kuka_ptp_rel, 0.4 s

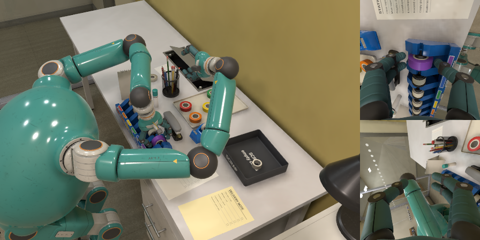R joints 111 61 -36 86 -48 72 -38, 541 -20 312, -11 91 -39, 2 -39 -92, 48, tips 0 -33 145, 12 32 146, -12 32 146. L joints 137 26 -78 111 -90 91 -65, 378 -96 57, 23 1 -97, -97 -1 -23, 57, tips 0 38 146, 12 -37 147, -12 -37 147. Torso joints 273. Base. Camera 35 -934 985, 34 65 -68, 88 -47 0

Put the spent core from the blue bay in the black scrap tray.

R: GRIP(48.2)
L: PTP_REL {A1 2.91, A2 4.75, A3 3.54, A4 5.91, A5 3.19, A6 2.85, A7 1.55}
L: GRIP(46.9)
L: SET_thumb({thumb_x 0.0, thumb_y -5.3, thumb_z 0.0})
L: SET_index({index_x 0.0, index_y 4.5, index_z -0.1})
L: SET_middle({middle_x 0.0, middle_y 4.6, middle_z -0.1})
